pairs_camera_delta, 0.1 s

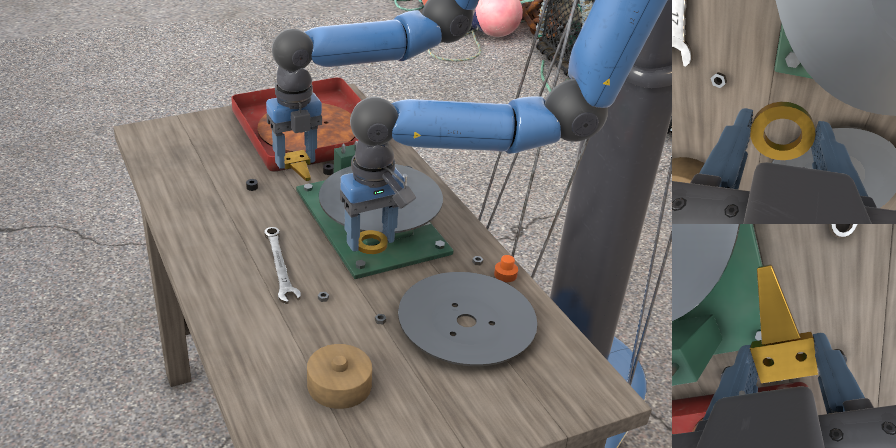R -79 -131 1699, -1 81 58, -93 21 -31, 52. L 59 22 1483, 0 81 59, 93 -22 30, 55. Base. Camera 994, 1 -81 -58

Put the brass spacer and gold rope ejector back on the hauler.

R: position x=+34 y=-33 z=-11 rotation rx=+0.1 ry=+0.2 rz=-0.2 grip=-10 | L: position x=+5 y=-47 z=+13 rotation rx=+0.2 ry=+0.1 rz=-0.1 grip=-10 | base forward=+0 left=+0 turn_left=+0.0
